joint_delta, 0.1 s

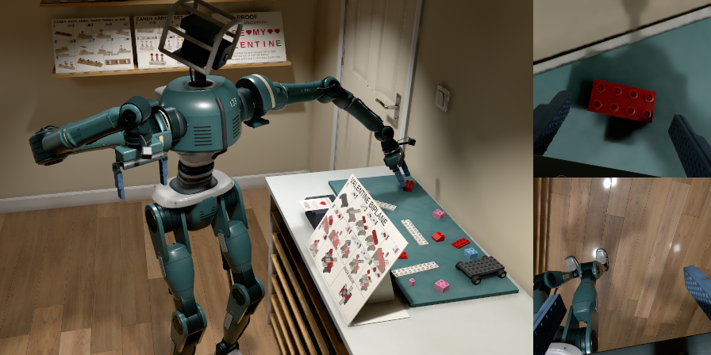R joints 133 80 -101 114 -69 115 -141, 331 -380 417, 0 0 -100, -2 -100 0, 110. L joints 55 88 -109 51 158 -24 -44, 297 786 55, 44 24 -86, 50 -86 1, 91. Torso joints 466. Base. Camera 1556 -974 1136, -69 56 -46, 63 78 1

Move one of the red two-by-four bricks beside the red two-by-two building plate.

R500501500500500500500500 L443451527431573485451491 B500500500
